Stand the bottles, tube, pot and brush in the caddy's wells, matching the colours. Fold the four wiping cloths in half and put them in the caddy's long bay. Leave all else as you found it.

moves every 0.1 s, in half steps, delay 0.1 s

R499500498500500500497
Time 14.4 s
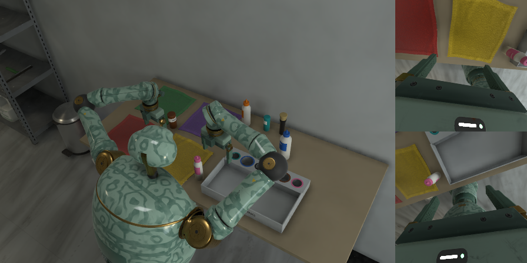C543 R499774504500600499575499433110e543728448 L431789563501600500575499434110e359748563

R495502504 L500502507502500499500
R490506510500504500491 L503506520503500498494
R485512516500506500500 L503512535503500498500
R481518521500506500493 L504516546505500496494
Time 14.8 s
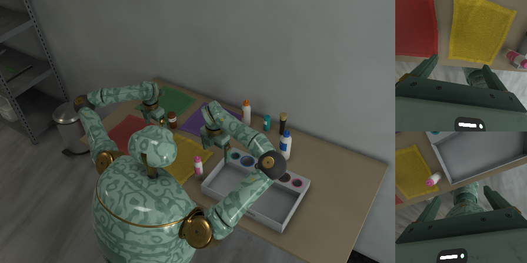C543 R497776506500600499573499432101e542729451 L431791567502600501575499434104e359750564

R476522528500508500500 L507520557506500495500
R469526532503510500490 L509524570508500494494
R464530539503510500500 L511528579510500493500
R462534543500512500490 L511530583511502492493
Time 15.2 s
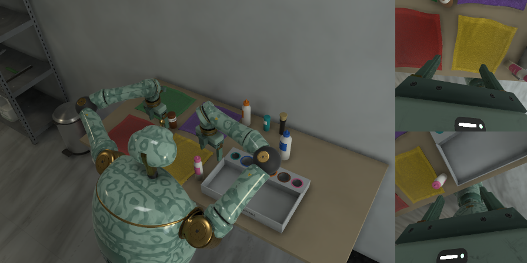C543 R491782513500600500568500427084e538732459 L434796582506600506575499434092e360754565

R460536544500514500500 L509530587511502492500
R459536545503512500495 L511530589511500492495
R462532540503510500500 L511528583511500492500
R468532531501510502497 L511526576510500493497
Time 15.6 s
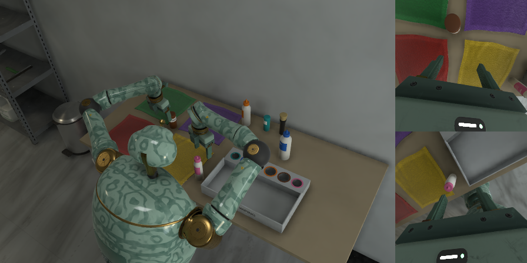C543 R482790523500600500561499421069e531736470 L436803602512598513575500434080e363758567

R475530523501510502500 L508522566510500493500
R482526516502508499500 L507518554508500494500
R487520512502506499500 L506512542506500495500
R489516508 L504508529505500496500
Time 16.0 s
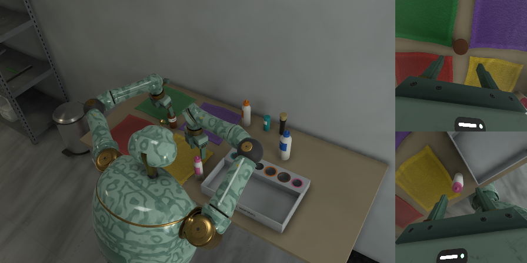C543 R478796528501600500556500417066e528740475 L438807614516597518575500434077e366760569

R492510503501502502500 L502504516
L501500504502500499497
R499498498500500500500 L502498499502500499497
hold
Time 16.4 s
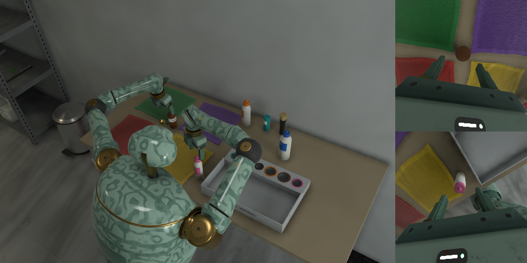C543 R477797528500600500555500416066e527741476 L439808616517597519575500434074e367761570

hold
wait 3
L499496498
hold
R500498497
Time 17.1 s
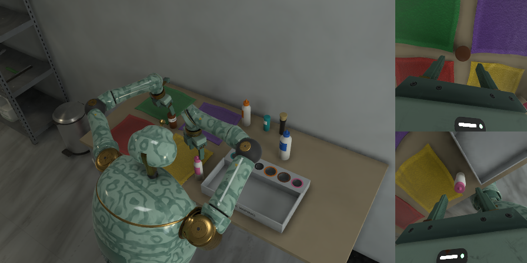C543 R477797528500600500555500416066e527741476 L439808616517597519575500434074e367761570

hold
hold
R499500498500500500497 L500500497
R500508500 L503508500
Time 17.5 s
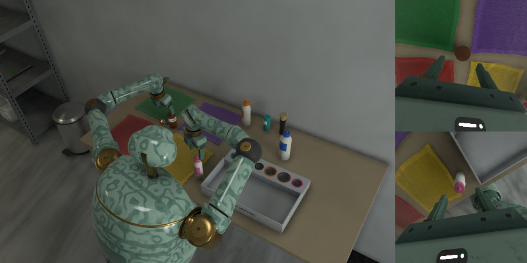C543 R477797528500600500555500416066e527740476 L439808616517597519575500434074e367761570

R500516500500500500496 L505518504500500500496
R498524501 L506530505e508504504
R497528500500500500496 L508536507500500500496e511502505
R499532498 L509538509
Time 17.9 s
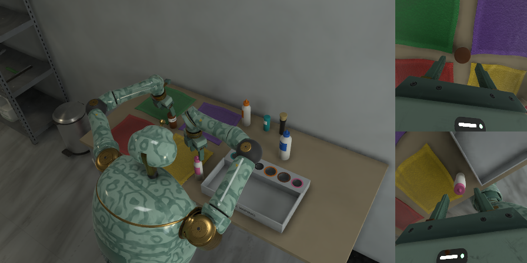C543 R477801528500600500555500416055e528743477 L440813617517597519575500434066e368761570

R499534498500500500497 L509540509
R498532501 L510538507
R498526501 L508534507500502500496
R499520498 L506526505
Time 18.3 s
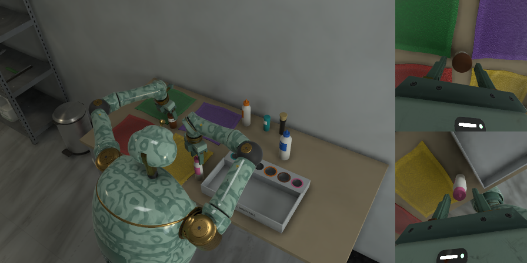C543 R477809529500600500555500416052e528747478 L442822619517597519575500434062e371764572

R499514498 L505516504
L501508502
R499502498500500500497
R499500498500500500497 L499498498
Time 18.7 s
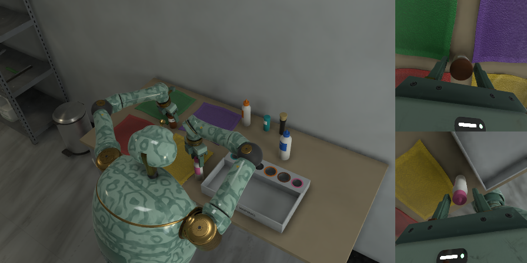C543 R477811529500600500555500416052e528749479 L443826620517597519575500433062e372765572

hold
hold
hold
R500498500500500500496 L499498498502500499496
hold
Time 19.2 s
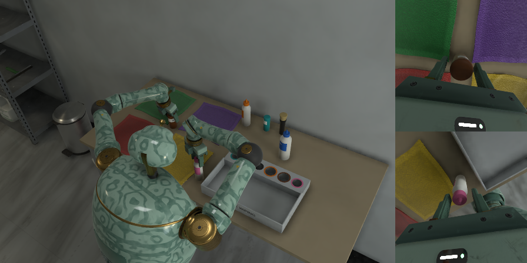C543 R476811529500600500555500416045e528749479 L443826620517597519575500433062e372765572

R499498498500500500496 L500498500500500500496
hold
R499500498500500500496 L499500498500500500496
hold
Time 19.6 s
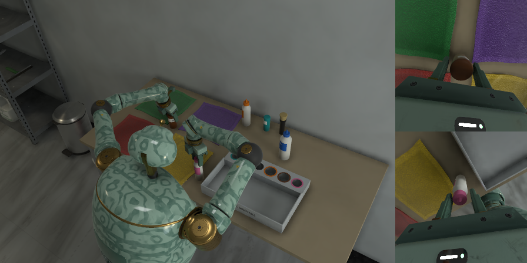C543 R476811529500600500555500416037e528749479 L443825620518597519575500433051e372765572

R499498498500500500496 L499498498500500500496
hold
R502498499502500499496 L502498499500500500496
hold
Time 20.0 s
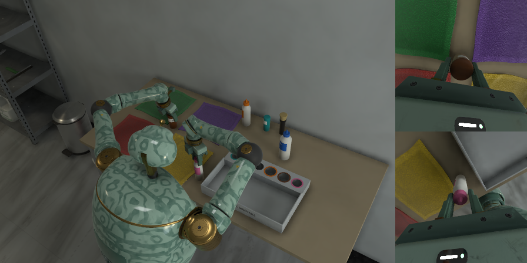C543 R476811529500600500555500416030e528748479 L443825620518597519575500433043e372765572

R499500498500500500496 L499498498500500500496
hold
hold
hold
R500490500 L500488500
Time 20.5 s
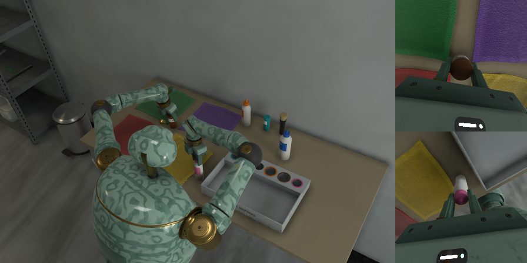C543 R476811529501600500555500416029e528748479 L443825620518597519575500433043e372765572

R500482500 L500474500
R500472497 L501460494
R500464497 L501452487
R500456500 L502450472500506500500
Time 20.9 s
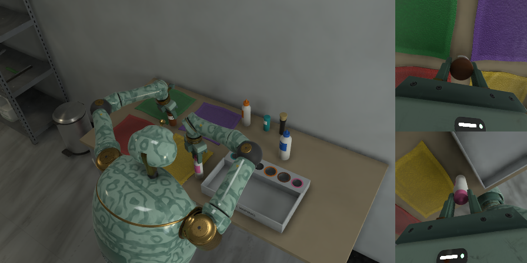C543 R477806529500600500555500416029e528745478 L443818619518597519574500433043e371763571

R500452500 L504450455500514500500
R499448498 L506452444500518500500
R500448497 L507456438500516500500
R499454498 L505462442498514501500
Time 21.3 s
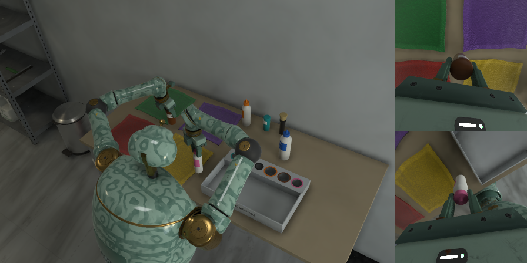C543 R477795529500600500555500416029e526739476 L444808608520596518566500425043e367760569

R499460498 L505466452498514501500
R500468500 L503472463498512501500
R500476500 L502480472500508500500
R499486498 L501488484
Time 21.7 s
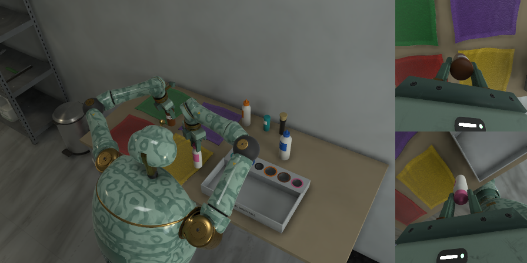C543 R476788529500600500555500416029e525735475 L444802600520597516560501420043e365758568

hold
L500498497
hold
hold
B502498501
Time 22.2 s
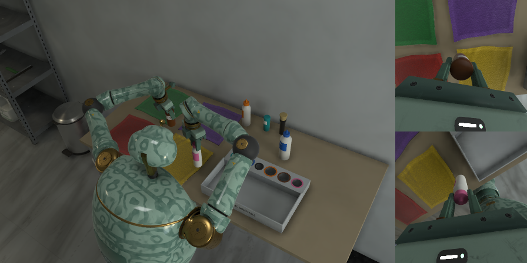C543 R476788529500600500555500416029e524735475 L445802599521597516560500420043e365758568

B505493504
B509488506
B513485508
B516481510
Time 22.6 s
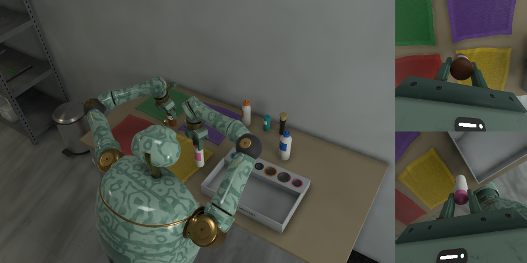C543 R481787529500600500556500417029e530735476 L448802599520597516561501421043e368758567

B518478512
B520476514
B521474514
R500498500 B522473514
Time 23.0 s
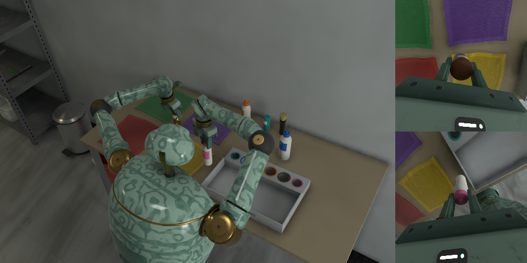C543 R490788531500600500560500420029e542735480 L455802599520597517564500423043e377758564

B522474515
B521475514
B519476513
B517479511
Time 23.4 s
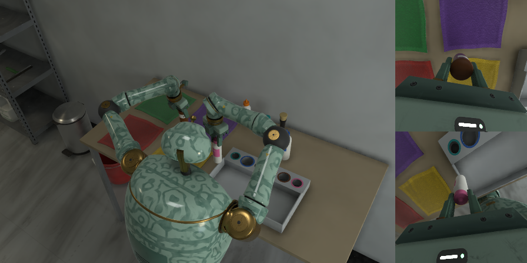C543 R501788534500600500563500422029e554735485 L462802600519597518567500426043e386758562

B514482510
B511486508
B508490505
B504495502
